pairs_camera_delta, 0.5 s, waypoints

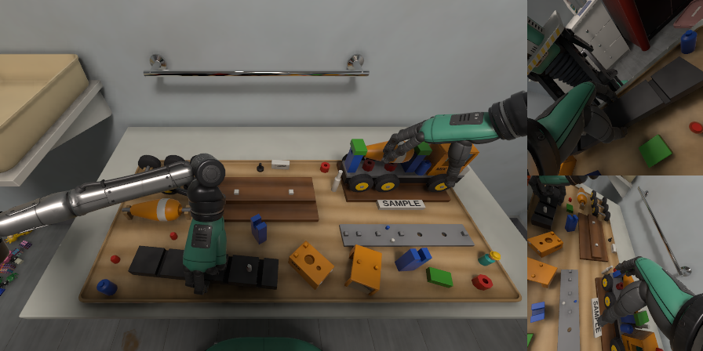R 305 -13 466, 0 63 77, -83 -43 35, 96, tips 15 -12 123, 21 106 124, 4 106 125, -13 107 122, -28 104 102. L -123 193 499, 0 64 77, 10 -77 63, 50, tips 15 -13 124, 24 -78 125, 6 -79 125, -10 -41 57, -21 -41 52. Base. Head 0 43. Camera 1290, 0 -64 -77

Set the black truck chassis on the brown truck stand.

R: position x=+0 y=+0 z=-1 | L: position x=+9 y=-63 z=-54 rotation rx=-0.3 ry=-17.7 rz=-21.2 grip=-15 thumb thumb_x=+4 thumb_y=-43 thumb_z=-13 index index_x=-2 index_y=+21 index_z=-4 middle middle_x=-1 middle_y=+21 middle_z=-7 ring ring_x=-1 ring_y=-1 ring_z=-1 little little_x=+0 little_y=-1 little_z=-1 | base forward=+0 left=-1 turn_left=+0.0 | head pan=+0.1 tilt=+0.0
